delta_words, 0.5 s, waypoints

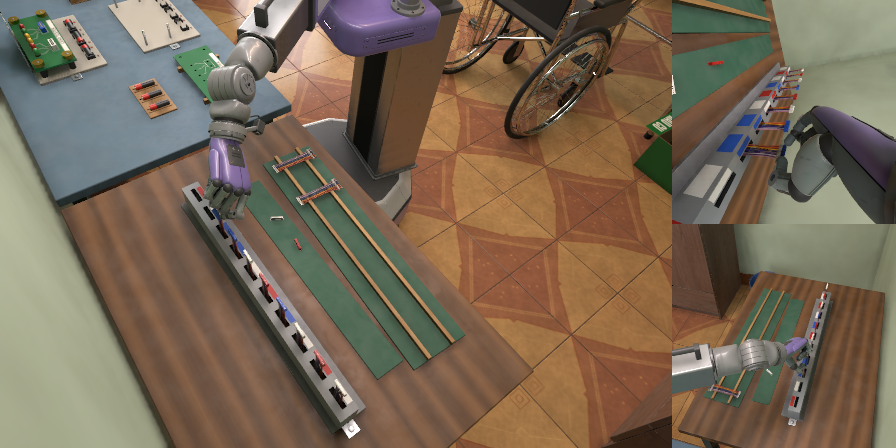R -171 681 498, -48 77 -41, 56 -9 -82, 3, tips 17 31 104, 18 65 105, 7 32 70, -8 29 64, -17 30 57. Base. Camera 1593, 6 81 58, 100 -7 0

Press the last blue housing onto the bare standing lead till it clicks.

R right 4 up 13 away 3 tipaway 6 tipright 8 close 2t500507497i501492496m500500500r500500499l501500501 B500499500
